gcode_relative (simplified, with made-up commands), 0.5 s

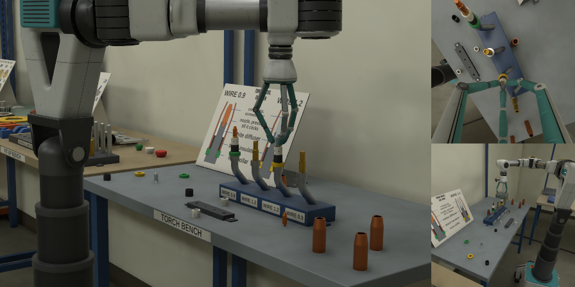R 489 -240 193, 0 0 -100, 41 -91 0, 18, tips 0 -15 199, 13 7 200, -13 8 200. Base. Camera -884 -1366 482, 70 69 -17, 70 -71 1

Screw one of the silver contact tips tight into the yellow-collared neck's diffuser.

G91 G1 X0.4 Y-0.7 Z0.2 A0.1 B-0.1 C63.8 S8.2
M100 (thumb) 0.0 3.2 1.0
M100 (index) -4.4 -2.5 0.0
M100 (middle) 3.6 -3.5 0.1
